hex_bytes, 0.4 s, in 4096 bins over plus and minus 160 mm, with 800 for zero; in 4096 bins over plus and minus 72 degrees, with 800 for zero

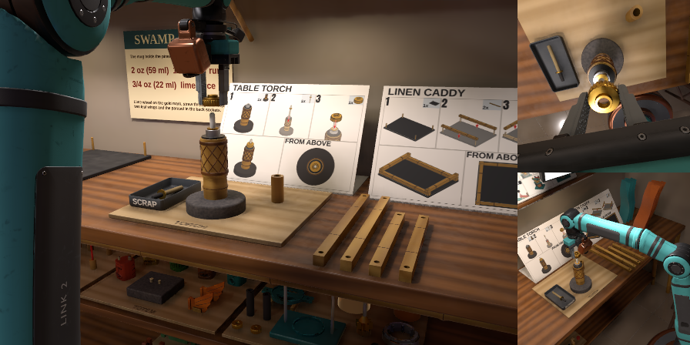R -100 103 994, 0 100 -1, 90 0 -44, 41. Camera 364, 0 26 97, 100 2 0

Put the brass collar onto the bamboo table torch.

7FC7F1843800800800B70
